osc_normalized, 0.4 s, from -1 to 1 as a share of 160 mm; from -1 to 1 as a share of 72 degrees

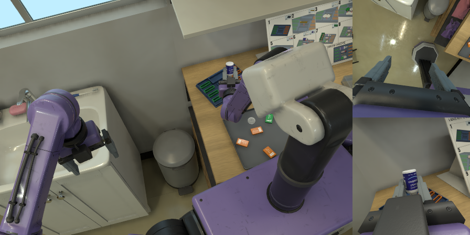R 656 -223 928, 89 -45 -3, -45 -89 0, 31. L 340 341 1205, 0 0 -100, 0 -100 0, 94. Base. Camera -71 197 1827, 56 -12 -82, -39 -91 -14

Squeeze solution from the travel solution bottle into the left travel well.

[0.000, 0.000, 0.000, 0.000, 0.000, 0.000, 0.98, 0.000, 0.000, 0.000, 0.000, 0.000, 0.000, -1.00, 0.000, 0.000, 0.000]
